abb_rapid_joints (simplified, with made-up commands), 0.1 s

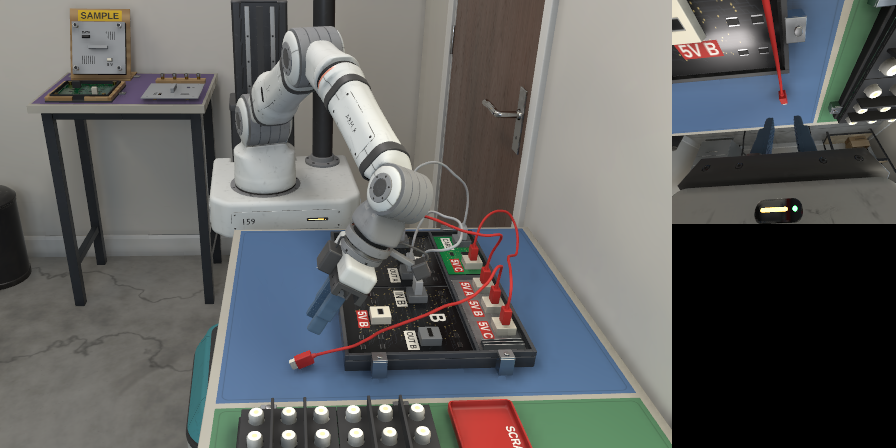R joints -14 53 60 -29 78 -64, 733 57 909, -2 -49 -87, 100 -5 0, 28. Torso joints 431. Base. Camera 1543 -25 1460, -89 12 -44, 12 99 2
MoveAbsJ [-13.8,53.1,59.6,-28.9,78.1,-64.3], v10, fine, tool0;
g_MoveTo 27.7;
Set_torso [430.6];
Set_base [0.0,0.0,0.0];

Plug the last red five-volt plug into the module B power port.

MoveAbsJ [-13.0,55.0,61.0,-31.8,76.0,-62.9], v300, fine, tool0;
Set_base [0.1,0.0,0.0];
